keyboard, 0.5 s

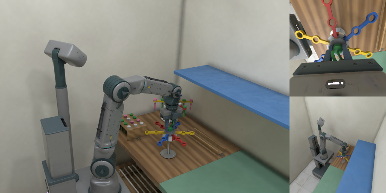R 160 763 1315, -1 100 1, 91 0 41, 29. Base. Camera 934, 1 40 92, 100 -3 0

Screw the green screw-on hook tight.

> e56 x29
